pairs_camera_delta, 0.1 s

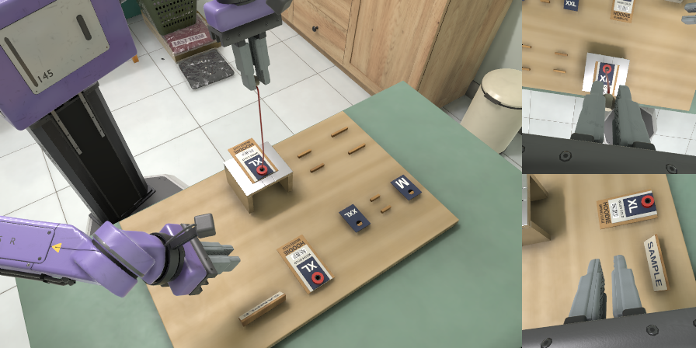R -56 139 640, 59 17 79, 52 68 -53, 13. L -8 -151 607, 17 74 65, -86 43 -27, 15. Camera 1568, -5 -59 -80

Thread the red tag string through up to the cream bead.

R: position x=+0 y=+0 z=+0 | L: position x=+0 y=+7 z=+8 grip=-6
